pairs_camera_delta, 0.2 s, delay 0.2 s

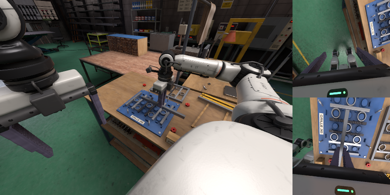R 88 40 572, 0 78 63, 60 -51 62, 14. L -190 101 275, 0 78 63, 73 -43 53, 128. Base. Head -43 39. Camera 1345, 0 -77 -63

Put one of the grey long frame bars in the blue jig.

R: position x=-99 y=+11 z=-4 rotation rx=+0.3 ry=-1.4 rz=-0.9 grip=-13 | L: position x=+0 y=+0 z=-1 rotation rx=+0.0 ry=+0.1 rz=-0.1
